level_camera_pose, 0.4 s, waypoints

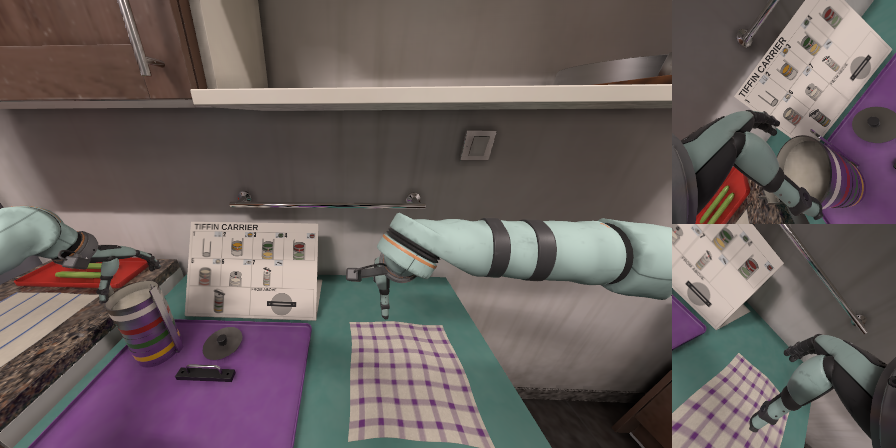R 92 329 351, 0 100 0, 4 0 100, 81, tips 13 -10 103, 18 89 104, 3 90 105. L -467 340 404, 0 100 -3, -19 -3 -98, 81, tips 13 19 99, 18 -99 98, 3 -94 103. Base. Camera 575, 0 43 90, 100 0 0
R523582338500600500504500600081t500500500i500500500m500500500 L383585351500600497481497402081t500500500i500500500m500500500 B500500500

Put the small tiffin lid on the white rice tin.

L403587351500600497480497402069t500483505i500518507m500520502 B500501500
